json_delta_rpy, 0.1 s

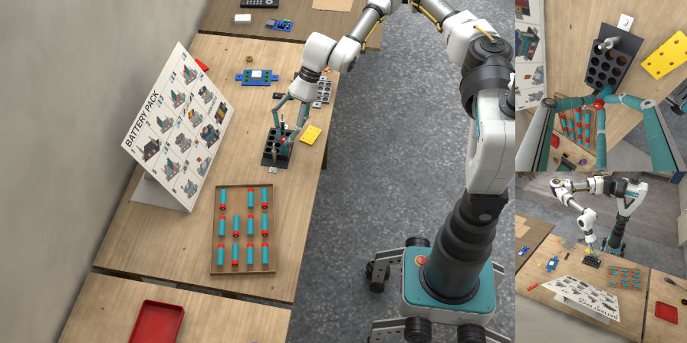R 561 -131 882, 28 40 -87, -95 24 -20, 15, tips 0 -15 199, 11 7 199, -12 8 199. Base. Camera 380 973 2176, 15 -60 -79, -98 -17 -6

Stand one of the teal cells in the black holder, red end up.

{"arm": {"position": {"x": 0.0, "y": 0.0, "z": -2.5}, "grip": 0.00}}
